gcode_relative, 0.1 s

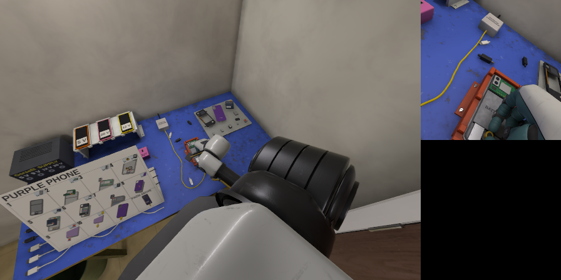R 324 -293 40, -3 12 -99, 94 -34 -7, 0, tips 17 35 107, 19 57 108, 6 44 67, -10 42 60, -22 40 54. Base. Head -47 55. Camera 40 -56 717, 39 -42 -82, -73 -68 0

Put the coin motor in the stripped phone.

G91 G1 X0.5 Y0.7 Z-1.1 A0.7 B0.7 C0.1 S0.0
